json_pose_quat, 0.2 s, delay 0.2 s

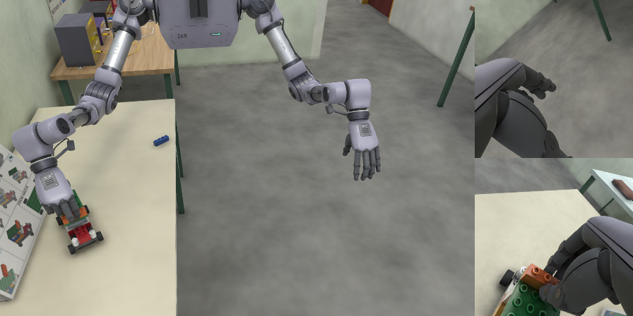R 666 -398 116, 2 4 -100, 90 44 4, 9, tips 15 34 124, 21 58 125, 5 59 124, -12 43 55, -28 40 51. L 594 424 135, 0 0 -100, -100 0 0, 96, tips 15 12 123, 26 -105 124, 5 -106 125, -16 -106 122, -40 -102 103. Base. Camera 1396 -45 846, -77 11 -62, 14 99 0
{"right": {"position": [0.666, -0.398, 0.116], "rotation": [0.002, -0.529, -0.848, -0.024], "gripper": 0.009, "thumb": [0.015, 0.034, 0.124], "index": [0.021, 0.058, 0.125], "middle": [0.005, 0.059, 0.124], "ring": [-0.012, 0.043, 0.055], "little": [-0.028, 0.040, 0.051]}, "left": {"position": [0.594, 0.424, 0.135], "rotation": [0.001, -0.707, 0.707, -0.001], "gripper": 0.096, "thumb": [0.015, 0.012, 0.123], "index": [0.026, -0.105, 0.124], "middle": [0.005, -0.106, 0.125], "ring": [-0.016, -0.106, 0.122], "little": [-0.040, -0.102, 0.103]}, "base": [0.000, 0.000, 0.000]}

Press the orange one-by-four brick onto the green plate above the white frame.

{"right": {"position": [0.663, -0.399, 0.112], "rotation": [0.005, -0.532, -0.846, -0.025], "gripper": 0.000, "thumb": [0.018, 0.058, 0.115], "index": [0.020, 0.045, 0.120], "middle": [0.005, 0.049, 0.120], "ring": [-0.012, 0.043, 0.056], "little": [-0.027, 0.040, 0.051]}, "left": {"position": [0.592, 0.425, 0.134], "rotation": [0.001, -0.707, 0.707, 0.000]}}
